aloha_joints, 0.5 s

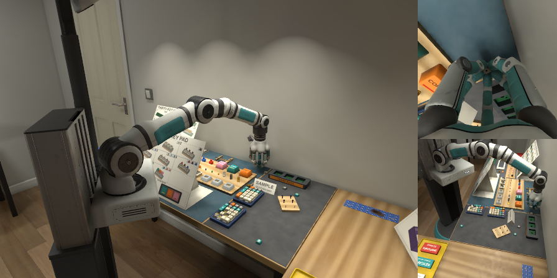R joints -24 67 46 1 63 70, 736 312 40, 5 4 -100, 69 -72 1, 14, tips 0 -15 147, 14 -4 146, 9 13 146, -9 12 146, -14 -5 146. Torso joints 667. Base. Camera 135 -813 644, 26 90 -34, 96 -28 -2
[-0.426, 1.165, 0.808, 0.018, 1.108, 1.226, 0.09, 0.000, -0.015, 0.147, 0.014, -0.004, 0.146, 0.009, 0.013, 0.146, -0.009, 0.012, 0.146, -0.014, -0.005, 0.146, 0.667, 0.000, 0.000, 0.000]

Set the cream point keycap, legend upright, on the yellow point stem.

[-0.426, 1.135, 0.821, 0.018, 1.128, 1.209, 0.08, 0.000, -0.014, 0.146, 0.014, -0.004, 0.146, 0.009, 0.012, 0.146, -0.009, 0.012, 0.146, -0.015, -0.005, 0.145, 0.667, 0.000, 0.000, 0.000]
